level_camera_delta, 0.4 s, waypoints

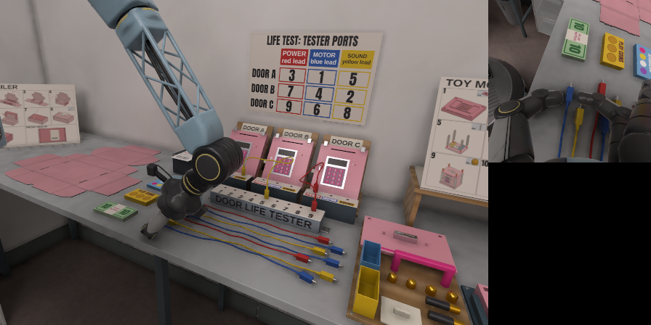R -208 392 612, -59 74 31, 28 -17 94, 20, tips 0 -22 157, 30 125 157, 0 21 160, -30 125 157. Base. Camera 402, 2 34 94, 100 -5 0

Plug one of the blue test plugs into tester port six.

R501502500500500501492t500504501i500500500m500495500r500499501 B500500500
